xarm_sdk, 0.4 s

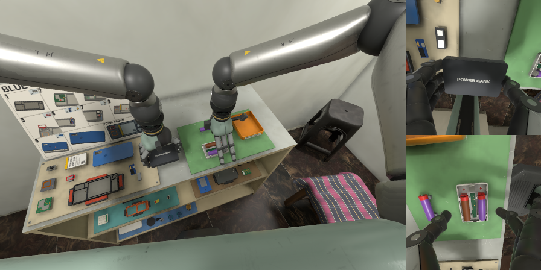R 493 -101 73, 1 0 -100, -97 -23 -1, 77, tips 0 -48 145, 23 99 132, 0 46 147, -23 99 132. L 437 108 96, -1 1 -100, 24 -97 -1, 94, tips 0 57 146, 23 -55 147, 0 -55 147, -23 -55 147. Base. Camera 128 -7 626, 58 -5 -81, -9 -100 0
right.set_servo_cartesian([493.2, -101.3, 73.1, -179.5, -0.2, -76.8])
right.set_gripper_position(517)
right.move_thumb(0.0, -48.0, 144.8)
right.move_index(23.0, 99.5, 131.9)
right.move_middle(0.0, 46.4, 146.9)
right.move_ring(-23.0, 99.5, 131.9)
left.set_servo_cartesian([437.0, 107.9, 95.8, -179.2, 0.2, 14.0])
left.set_gripper_position(631)
left.move_thumb(0.0, 56.6, 145.5)
left.move_index(23.0, -54.5, 146.9)
left.move_middle(0.0, -54.7, 147.0)
left.move_ring(-23.0, -54.8, 146.9)
base.move(0.0, 0.0, 0.0)

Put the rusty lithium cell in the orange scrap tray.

right.set_servo_cartesian([493.2, -99.4, 73.5, -179.5, -0.2, -76.7])
right.set_gripper_position(522)
right.move_thumb(0.0, -48.7, 144.7)
right.move_index(23.0, 103.6, 128.0)
right.move_middle(0.0, 47.1, 146.8)
right.move_ring(-23.0, 103.6, 128.0)
left.set_servo_cartesian([437.0, 108.4, 95.8, -179.2, 0.2, 14.0])
left.set_gripper_position(531)
left.move_thumb(0.0, 21.9, 142.6)
left.move_index(23.0, -35.1, 146.8)
left.move_middle(0.0, -34.3, 147.0)
left.move_ring(-23.0, -34.4, 146.9)
